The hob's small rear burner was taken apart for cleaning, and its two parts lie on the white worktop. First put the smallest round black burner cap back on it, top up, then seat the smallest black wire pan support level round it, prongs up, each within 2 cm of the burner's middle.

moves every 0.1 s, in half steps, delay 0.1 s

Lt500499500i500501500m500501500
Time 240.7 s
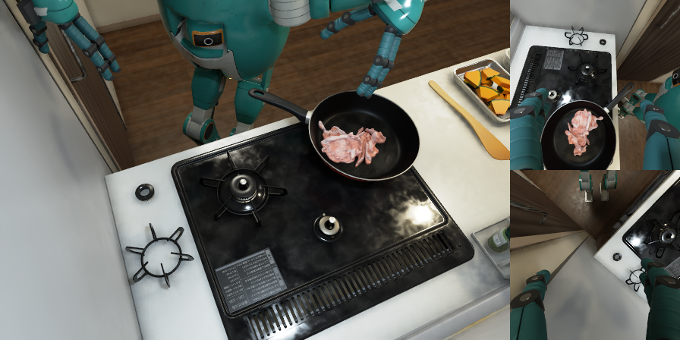C559 R423617376499600501593501462126t500425646i512574647m488574647e460593432 L546614375446583482461495592126t500575645i512426647m488426647e605609440

L492504499t500491500i500509500m500509500
L479510495t500488500i500512500m500512500
L461520490498502498500t500489500i500511500m500511500
L445528486499504496500t500491500i500511500m500511500
L428536481499504496500t500493500i500511500m500511500
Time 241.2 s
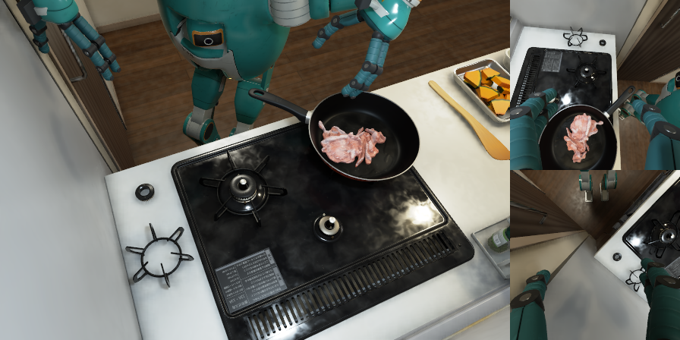C559 R423617376499600501593501462126t500425646i512574647m488574647e460593432 L540617373447583482462496592108t500563646i512438647m488438647e605609439

L416542478497504495500t500494500i500511500m500511500
L409546474497504495500t500494500i500511500m500511500
L406546476497504495500t500494500i500511500m500511500
L406548476497504495500t500493500i500511500m500511500
L406548476497504495500t500492500i500511500m500511500
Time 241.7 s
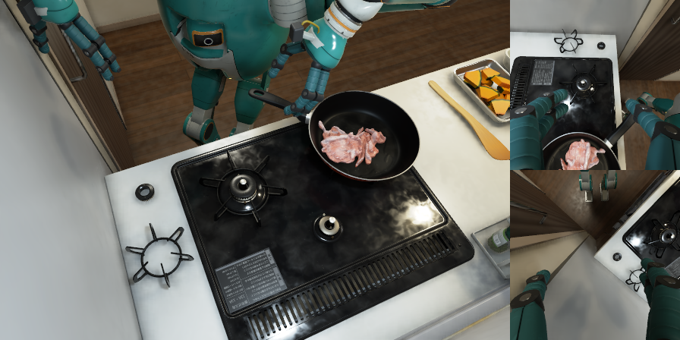C559 R423617376499600501593501462126t500425646i512574647m488574647e460593432 L517629368450585482466500594082t500553646i512455647m488455647e601607424

L405548474497504495500t500491500i500505500m500505500
L405548474497504493500t500491500i500505500m500505500
L406546476497504495500t500491500
L406548476497504495500t500503500i500501500m500501500e436514416
L406548476497504495500t500493499i500508499m500508499e425516418
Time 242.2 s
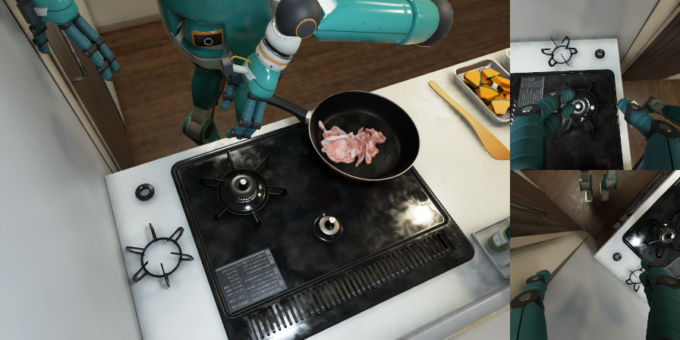C559 R423617376499600501593501462126t500425646i512574647m488574647e460593432 L491642361453587483470503595061t500541646i512463647m488463647e588610399

L406546476497504495500t500496500i500501500m500501500e420520424
L406550476497504495500t500490499i500506499m500506499
L406548476495504495500t500498500i500497500m500497500
L408550476495504495500
L410554477497504495500t500502500
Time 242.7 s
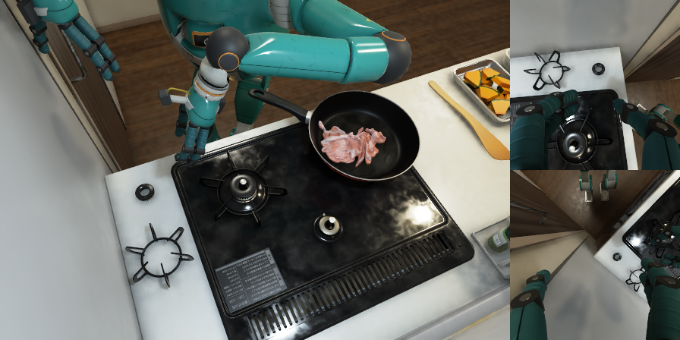C559 R423617376499600501593501462126t500425646i512574647m488574647e460593432 L466656355457588482475507596051t500535645i512467646m488467646e566616378

L418558478497504495500
L430560482
L443560486
L455558487e459524488
L469546491
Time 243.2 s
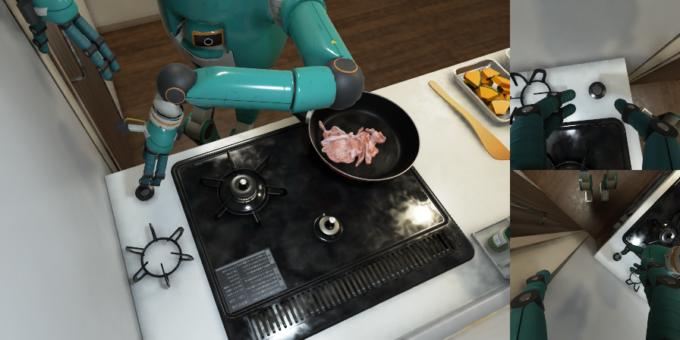C559 R423617376499600501593501462126t500425646i512574647m488574647e460593432 L446672351459589482477509597056t500537646i512464646m488464646e546624369

L481528495
L490516497
L494510497
hold
hold
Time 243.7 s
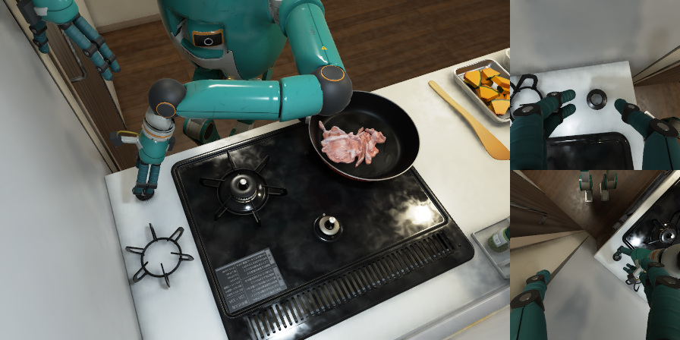C559 R423617376499600501593501462126t500425646i512574647m488574647e460593432 L442678349458589482477509597056t500537646i512464646m488464646e541627368

hold
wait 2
L496512499
L492528499
L488542496
L486546496
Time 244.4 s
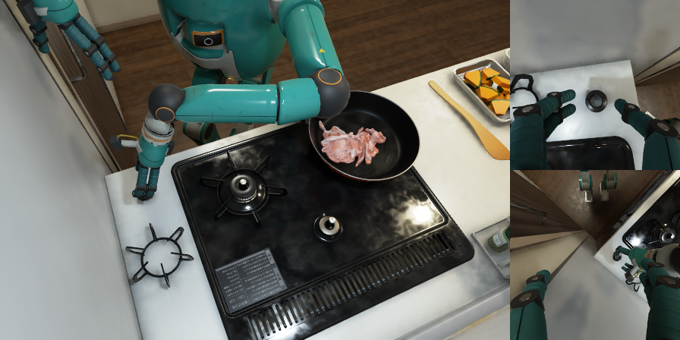C559 R423617376499600501593501462126t500425646i512574647m488574647e460593432 L441682349458589482477509597056t500537646i512464646m488464646e540629368

L490542497498500500500
L496536499
L500526500
L502518500
L500510500
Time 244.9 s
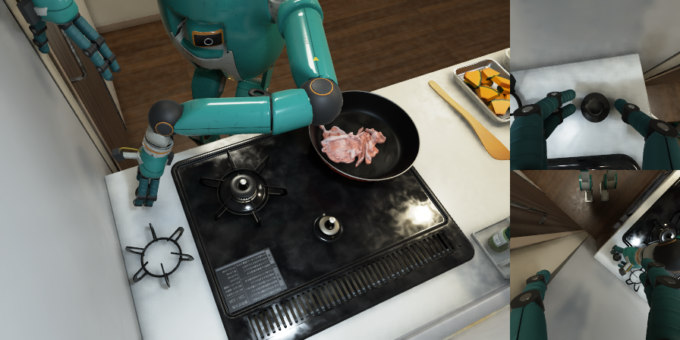C559 R423617376499600501593501462126t500425646i512574647m488574647e460593432 L439691349458589481477509597056t500537646i512464646m488464646e538634367

L500504500
hold
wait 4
L500502498t500492500i500508500m500508500
Lt500488500i500512500m500512500
L500504498t500488500i500512500m500512500
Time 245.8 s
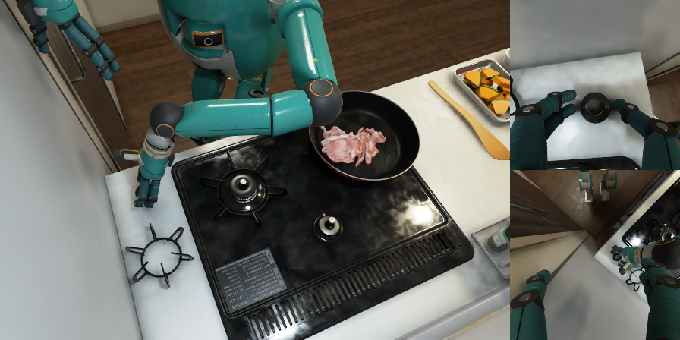C559 R423617376500600501593501462126t500425646i512574647m488574647e460593432 L439692349458589481477509597050t500534646i512467647m488467647e538635367

Lt500488500i500511500m500511500
Lt500495498i500501499m500503499
Lt500490496i500503498m500508497
Lt500485494i500505497m500513495
Lt500486495
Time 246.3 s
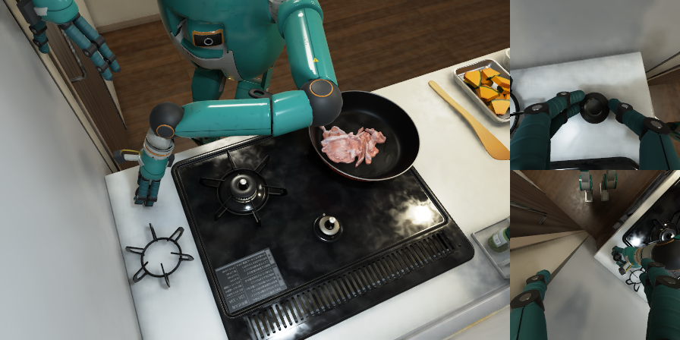C559 R423617376500600501593501462126t500425646i512574647m488574647e460593432 L439692348458589482477509597035t500527645i512478645m488471647e538635367

L500500500t500485496i500507499m500517496
Li500505499m500518496
L500500500
L500498500502500500500m500519496
L502488500
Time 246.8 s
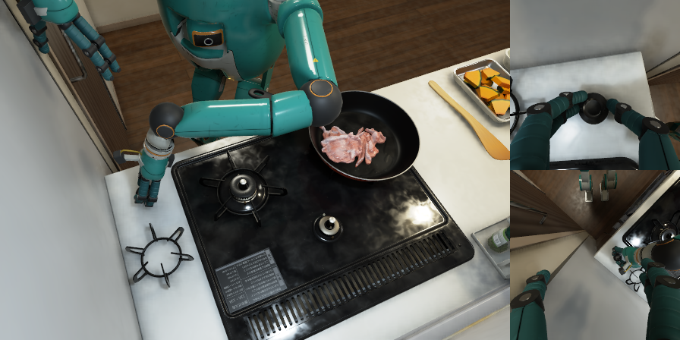C559 R423617376500600501593501462126t500425646i512574647m488574647e460593432 L439693348458589482477509597032t500525645i512481645m488470646e538635367

L504474499
L506456499
L506448499
L506454501
L504464501
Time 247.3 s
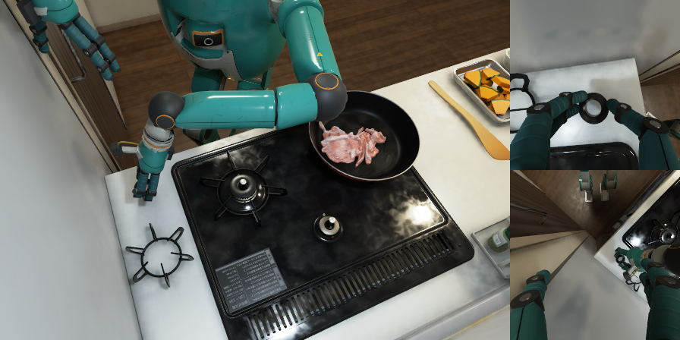C559 R423617376499600501593501462126t500425646i512574647m488574647e460593432 L441683348458589482477509597032t500525645i512481645m488470647e539631368

L502478498
L502488498
L500494500
hold
hold
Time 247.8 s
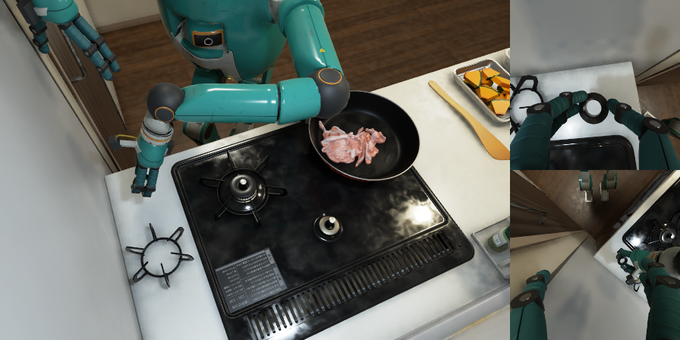C559 R423617376500600501593501462126t500425646i512574647m488574647e460593432 L441679348458589482477509597032t500525645i512481645m488470647e540629368

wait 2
L510494498500492500500
L521486497500484500500
L533480495500478500500
L541478494500474500500e529474508
L548478493500470500500e533476509
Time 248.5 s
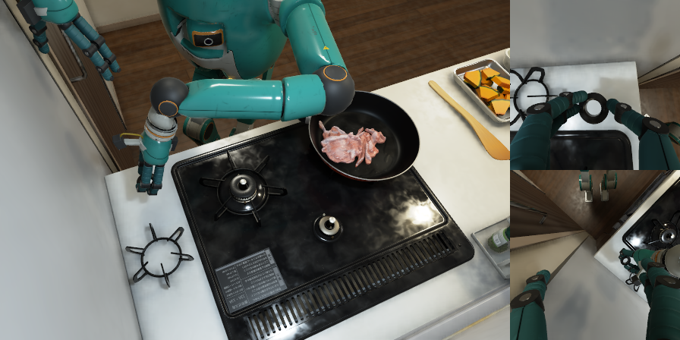C559 R423617376500600501593501462126t500425646i512574647m488574647e460593432 L445676347461589478467509594032t500525645i512481645m488470647e543627368

L554480492500466500500e535478511
L560488493500464498500e537486511
L560488491498464500500t500487496i500506498m500519495
L562498493500464500500
L562496491500464500500
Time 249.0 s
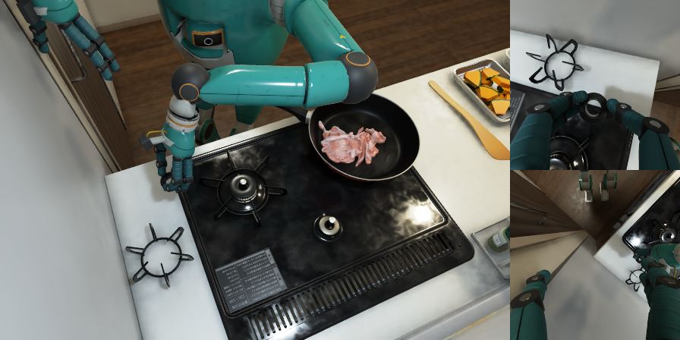C559 R423617376500600501593501462126t500425646i512574647m488574647e460593432 L460672345469589467440509579032t500525645i512481645m488470647e553622371

L562500491500466498500
L562502493500466498500
L562500493500464500500
L562500491500464500500
L562500491500464500500
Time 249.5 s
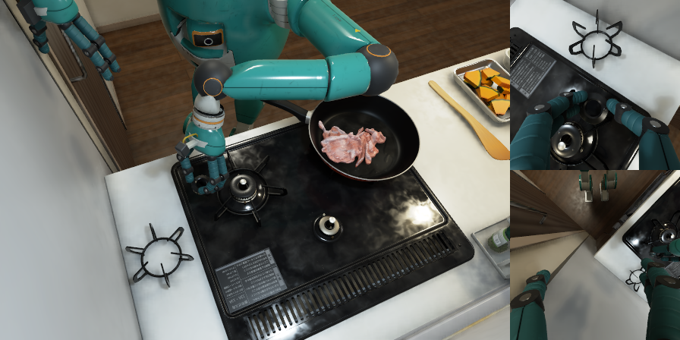C559 R423617376500600501593501462126t500425646i512574647m488574647e460593432 L477672342482589459417509555032t500525645i512482645m488471647e562620375

L562500491500464500500
L562500493498464498500
L562500493498466498500
L562500491500466500500e525486520
L562500491500464500500e524488518
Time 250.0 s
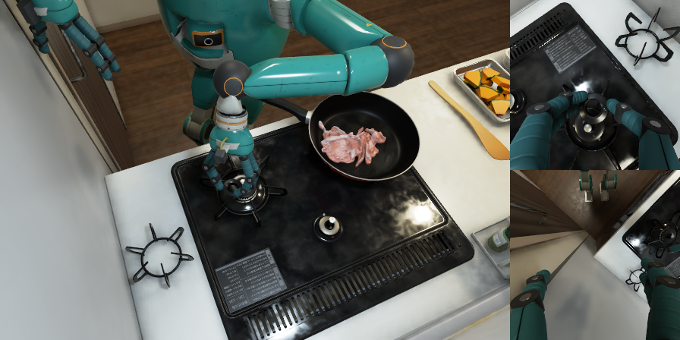C559 R423617376500600501593501462126t500425646i512574647m488574647e460593432 L494672339497589454404509525032t500525645i512482645m488471647e570619380

L560500491500464500500
L562502491500464500500
L562502491500464498500
L562500491500464498500
L560500491500466500500
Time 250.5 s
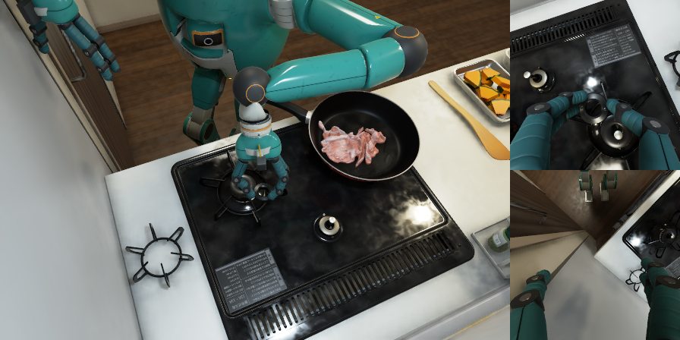C559 R423617376500600501593501462126t500425646i512574647m488574647e460593432 L512672337512589456401509492032t500525645i512482645m488471647e576617385

L560500491500466500500
L556500492500468500500
L548500493498472500500
L535500495498480500500
L525500498500486498500
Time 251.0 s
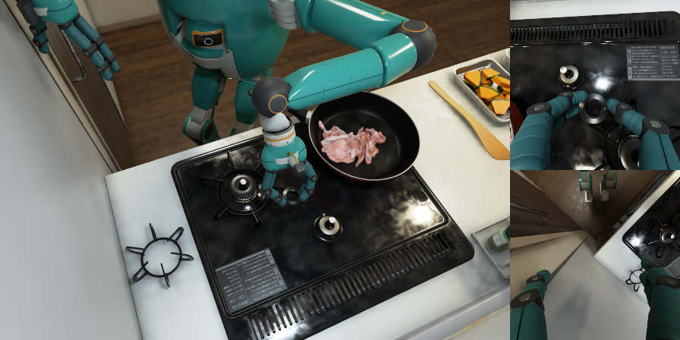C559 R423617376500600501593501462126t500425646i512574647m488574647e460593432 L527672334524589462408509462032t500525645i512482645m488471647e581617388

L514500498500492498500
L506500499500496500500
hold
hold
Lt500488497i500506497
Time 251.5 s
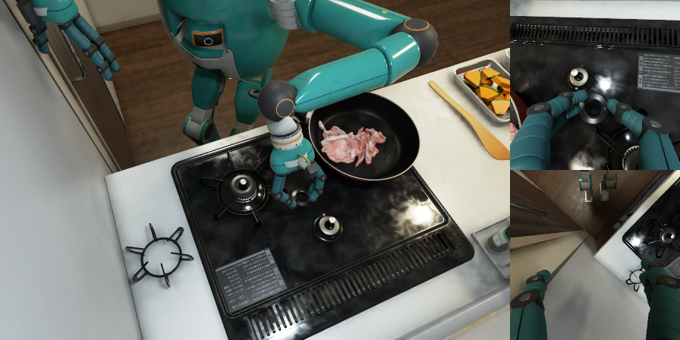C559 R423617376500600501593501462126t500425646i512574647m488574647e460593432 L531672334528589463411509455032t500525645i512482645m488471647e582617389

hold
hold
L518500490
L537502481
L552504473
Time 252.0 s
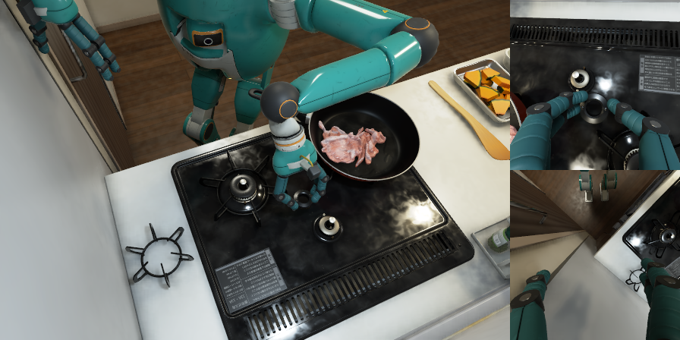C559 R423617376500600501593501462126t500425646i512574647m488574647e460593432 L534672332528589463411509456032t500526645i512482644m488471647e582617390

L559506468
L559506470500500502500
L548508475
L531516484500500500500
L515528492
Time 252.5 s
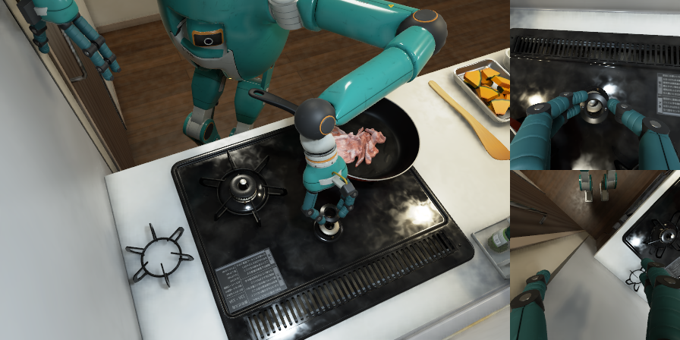C559 R423617376500600501593501462126t500425646i512574647m488574647e460593432 L547674325527589463411509456032t500526645i512482644m488471647e588616395

L505532497
L500530500
L500526502
L500522500
L500514500
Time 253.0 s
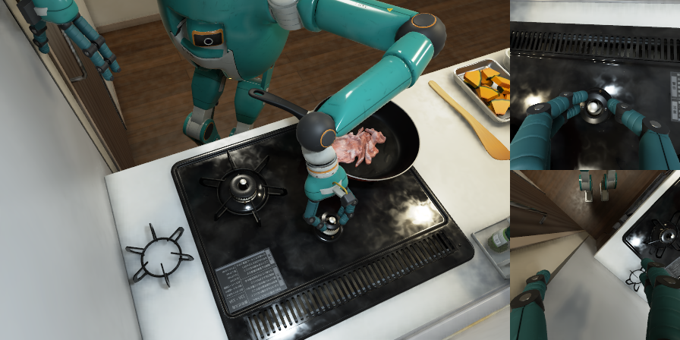C559 R423617376500600501593501462126t500425646i512574647m488574647e460593432 L549682324527589464411509456032t500526645i512482644m488471647e588618395

L500508500
hold
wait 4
L500502500
L502506500
L504508501
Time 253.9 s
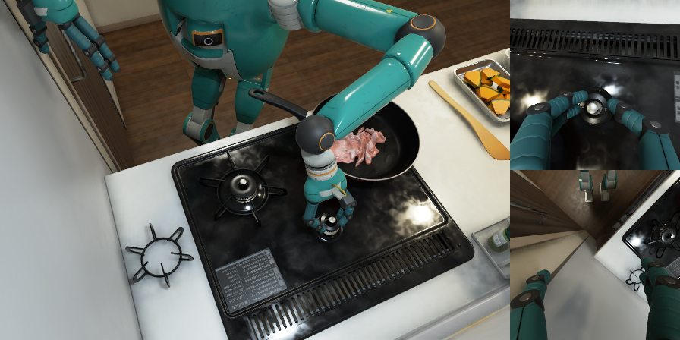C559 R423617376500600501593501462126t500425646i512574647m488574647e460593432 L548684324527589464411509456032t500526645i512482644m488471647e588618395

L502510500
L500510500
L500508500
L500504500
L500504500
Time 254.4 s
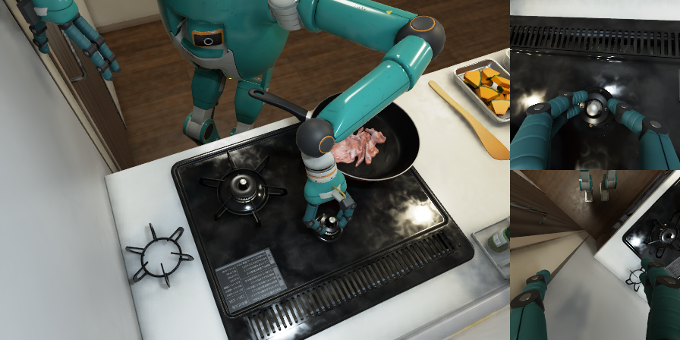C559 R423617376500600501593501462126t500425646i512574647m488574647e460593432 L549686324527589464411509456032t500526645i512482644m488472647e588619395

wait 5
L500502500t500493498i500503499m500509498
L500500500t500501500i500500499m500501500
Lt500502500i500498500m500499500
Lt500503500i500497500m500497500
Lt500503500i500495501m500496500
L500496500t500507500i500489502m500493500
L500484500500506500500t500505500i500489502m500496500
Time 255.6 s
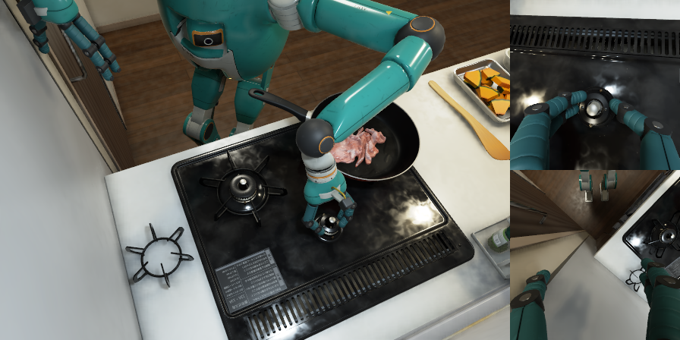C559 R423617376500600501593501462126t500425646i512574647m488574647e460593432 L549687324527589464411509456039t500530646i512480644m488469647e588619395

L500468500500512500500t500504500i500490502m500499500
L498450502500518500500i500494501
L494436501498524502500i500496501
L476438500498530502500
L455448501498534502500
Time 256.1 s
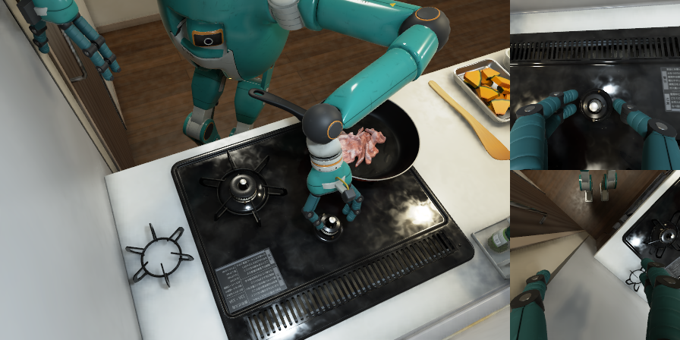C559 R423617376500600501593501462126t500425646i512574647m488574647e460593432 L548676324522589460406508468051t500535645i512468646m488465647e590615399

L427470499498536502500e486494486
L409486499498536500500e478500472
L397496499498536500500e467506461
L397500501498536500500
L395498499498536502500
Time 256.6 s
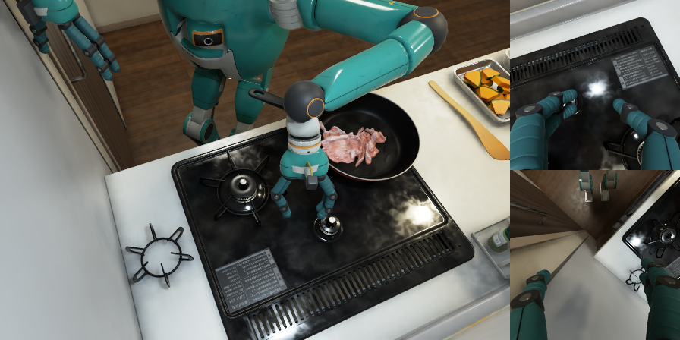C559 R423617376499600501593501462126t500425646i512574647m488574647e460593432 L528669324507588453400508500052t500535645i512467647m488466647e586615394

L395498499498536502500
L395498499498536502500
L397500499498538502500
L397500499498538502500e449508462
L397500499498536502500e445504464
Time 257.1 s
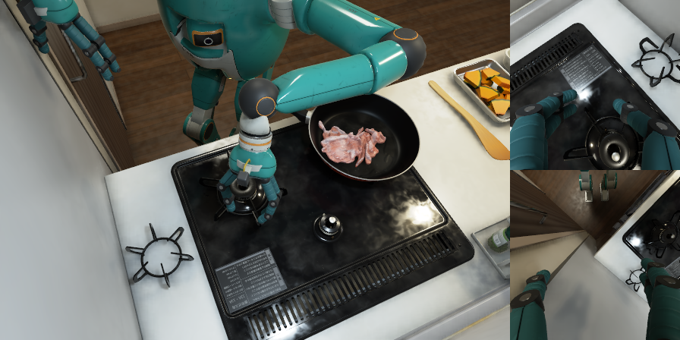C559 R423617376499600501593501462126t500425646i512574647m488574647e460593432 L499668325489587452406507534052t500535645i512467647m488466647e574618383

L399504499498530502500
L407514500500524500500
L421514498500514500500
L435518501
L455514501498500502500
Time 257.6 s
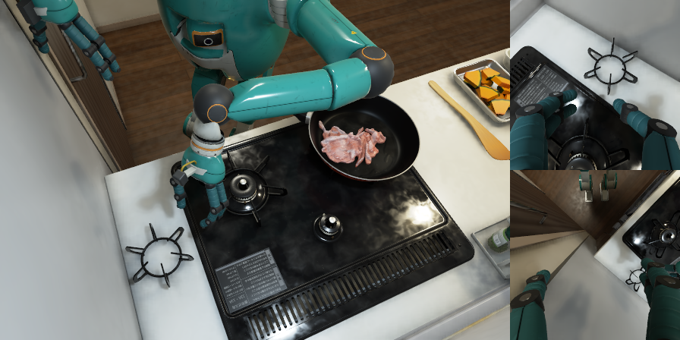C559 R423617376499600501593501462126t500425646i512574647m488574647e460593432 L473670325478587456417507556052t500535645i512467647m488466647e558621373

L472510500
L486506498
L494504499
hold
hold
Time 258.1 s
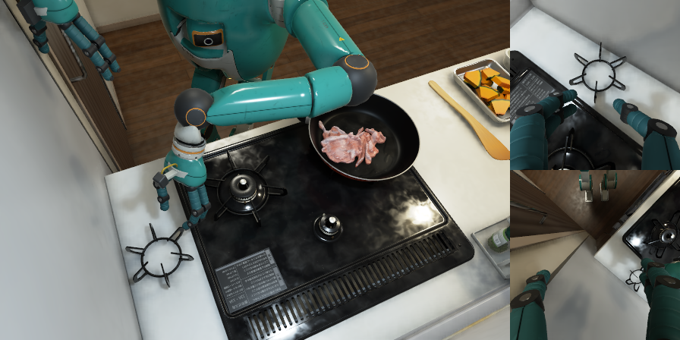C559 R423617376499600501593501462126t500425646i512574647m488574647e460593432 L466673325477586455417507556052t500535645i512467647m488466647e552623371

hold
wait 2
L499512496500502500500t500492500i500509500m500509500
L497524492502504502500t500488500i500512500m500512500
L498534488502504502500t500488500i500512500m500512500
L500536488500504502500t500498499i500502499m500502499
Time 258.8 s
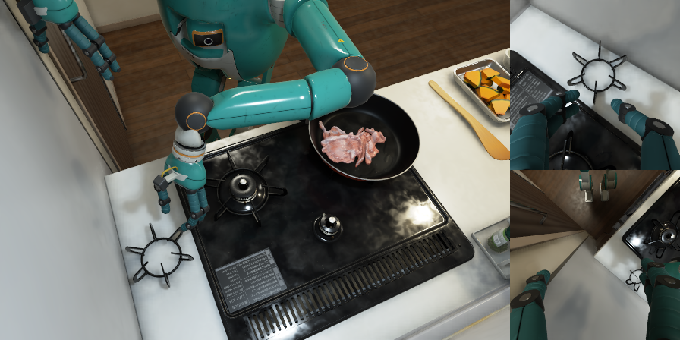C559 R423617376500600501593501462126t500425646i512574647m488574647e460593432 L465675324476586456418506557040t500529646i512472647m488472647e552625371

L499536492500502502500t500493498i500506498m500506498
L499534496t500499500i500501500m500501500
L500528500t500492498i500506499m500506499
L500522500t500489497i500509498m500509498
L500512500t500499501i500501501m500502501
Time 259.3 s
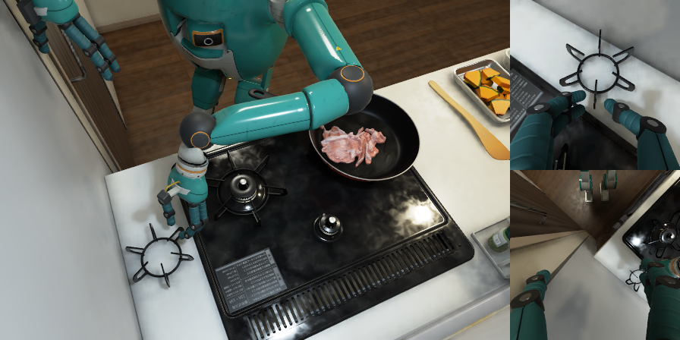C559 R423617376500600501593501462126t500425646i512574647m488574647e460593432 L465685322474586456419505558025t500521645i512480646m488479646e552629370

L500506500t500500501i500501500m500501500
Lt500505503i500496502m500497502
Lt500503501i500498501
hold
hold
hold
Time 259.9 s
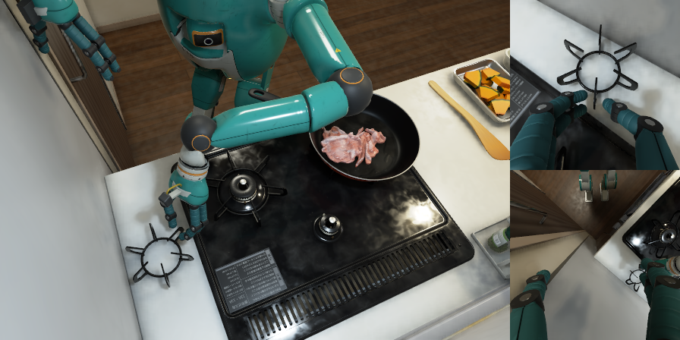C559 R423617376500600501593501462126t500425646i512574647m488574647e460593432 L465686322474586456419505558022t500520645i512481647m488481647e552630370

L500502498t500495500i500505500m500506500
L502502498
Lt500495500i500506500
Lt500495500i500506500m500506500
Lt500495500i500506500m500506500
Lt500495500i500506500m500506500
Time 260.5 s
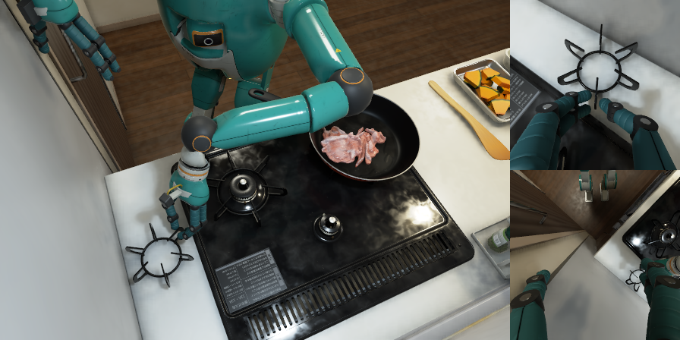C559 R423617376500600501593501462126t500425646i512574647m488574647e460593432 L465686322474586456419505558009t500514645i512488647m488488647e552630370

Lt500495500i500506500m500506500
Lt500495500i500505500m500505500
Lt500495498i500504498m500505498
Lt500484491i500513493m500513493
Lt500474484i500521488m500521488
Lt500472481i500523487m500523486
Lt500472482i500523487m500523487
L500496500
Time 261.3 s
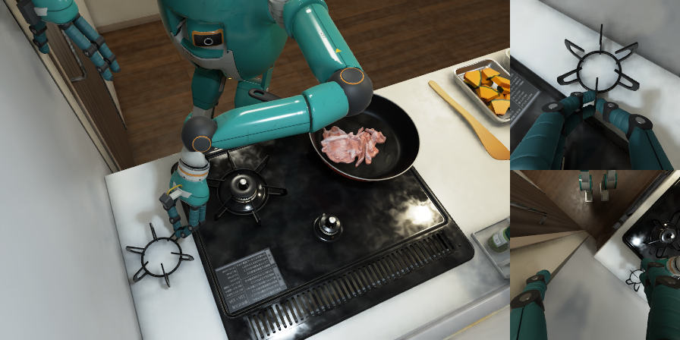C559 R423617376500600501593501462126t500425646i512574647m488574647e460593432 L465687322474586456419505558000t500508644i512494646m488494646e552630370

L502484500
L506468503
L509450505e511470506
L509438505
L509446505
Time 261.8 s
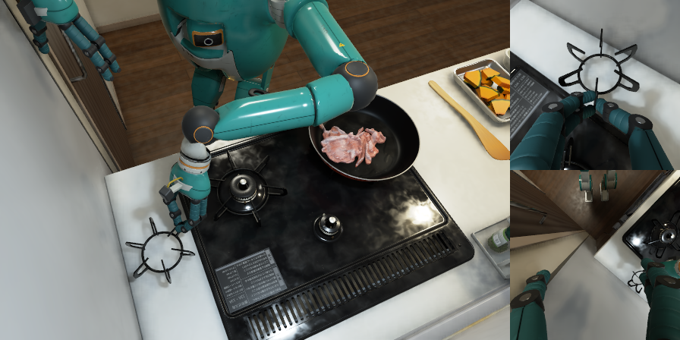C559 R423617376500600501593501462126t500425646i512574647m488574647e460593432 L467679323474586456419505558000t500508644i512494646m488494646e553627371

L506462503
L504478501
L502488500
hold
hold
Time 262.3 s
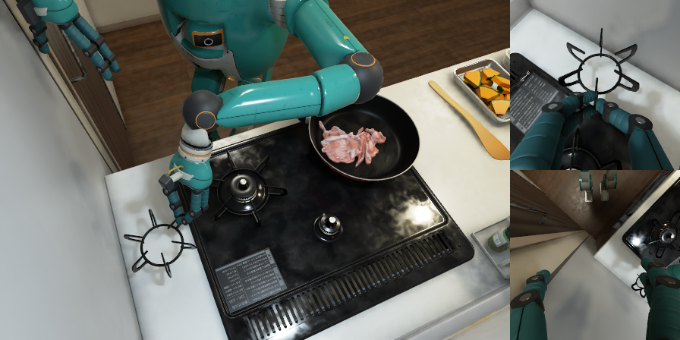C559 R423617376500600501593501462126t500425646i512574647m488574647e460593432 L468671323474586456419505558000t500508644i512494646m488494646e554623372

hold
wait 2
L506494501500496502500
L514486504500488500500
L521480505498482500500
L525480508498476500500
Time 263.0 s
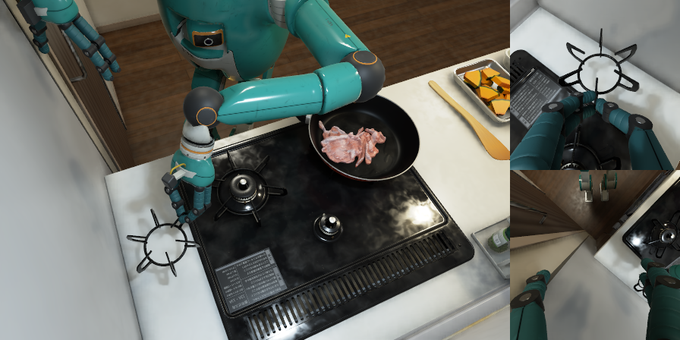C559 R423617376499600501593501462126t500425646i512574647m488574647e460593432 L470669324477586455416505553000t500508644i512494646m488494646e555622372

L533480509498470500500
L537482510498468498500
L545488511498464498500
L549494511498462498500
L549498511498462498500
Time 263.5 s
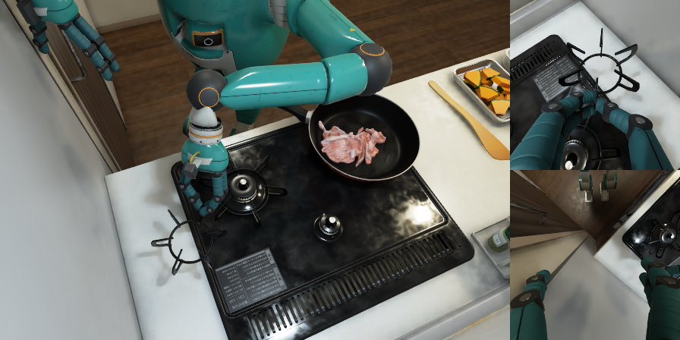C559 R423617376500600501593501462126t500425646i512574647m488574647e460593432 L481665326492586449404507526000t500507644i512494646m488494646e558619374

L549500511498464498500
L551500512496464497500
L551500512496462497500
L549502513498462498500e509490505
L551502512498462498500
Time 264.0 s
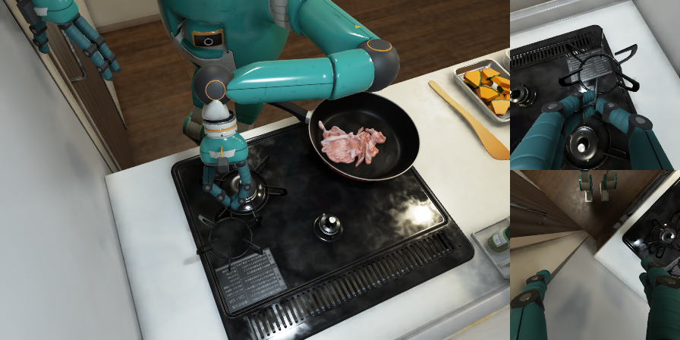C559 R423617376500600501593501462126t500425646i512574647m488574647e460593432 L495665329511585448401508492000t500507644i512494646m488494646e561618375

L551498512498464498500
L549502511498464498500
L549500511498462498500
L551500512498462498500
L551500510498464498500
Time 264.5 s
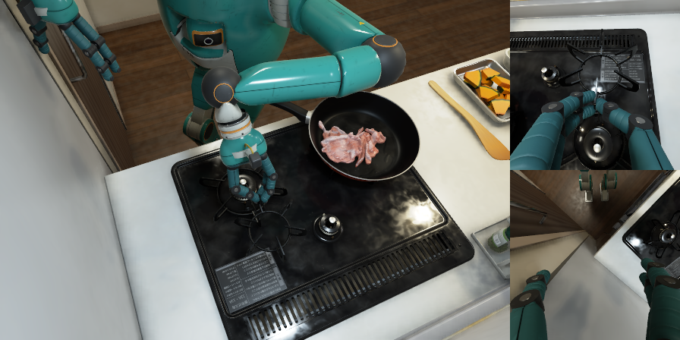C559 R423617376500600501593501462126t500425646i512574647m488574647e460593432 L509666332530584455410509458000t500507644i512494646m488494646e564617377

L549500509498464498500
L549500509498464498500e511490510
L549500509498466498500e514482512
L549500511498472500500e520488515
L551502512498482500500e528496518
